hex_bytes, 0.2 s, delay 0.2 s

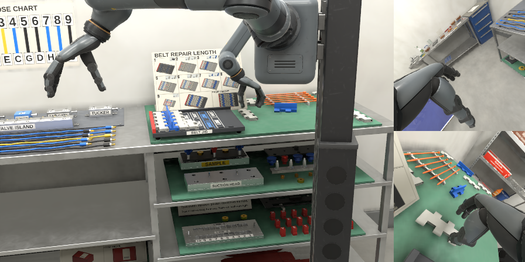R 214 529 1983, 0 100 1, 98 0 18, 49, tips 17 14 123, 26 79 125, 6 80 124, -15 79 121. L -302 247 1128, 0 100 0, 98 0 21, 96, tips 17 13 122, 29 -106 123, 6 -107 125, -18 -107 121. Base. Camera 598, -1 31 95, 100 3 0

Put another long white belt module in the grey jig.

80680D88F8008008007D6800800800800800800800800800800800800800800800800800800000800800800800800800800800800800800800800800800
